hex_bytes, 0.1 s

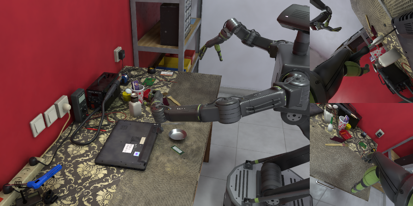R 312 661 1586, 0 100 0, -96 0 29, 96, tips 15 -12 123, 21 106 124, 4 106 125, -13 107 122, -28 104 102. L -66 728 1256, -74 9 67, -67 -3 -74, 0, tips 34 -44 120, 21 -42 64, 6 -40 64, -9 -37 60, -23 -37 55. Camera 880, -1 52 86, 100 2 0

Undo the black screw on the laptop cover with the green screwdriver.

7FF80080080080080000080080080080080080080080080080080080080080080080A8677F56718027E1FFF800800800800800800800800800800800800800800800
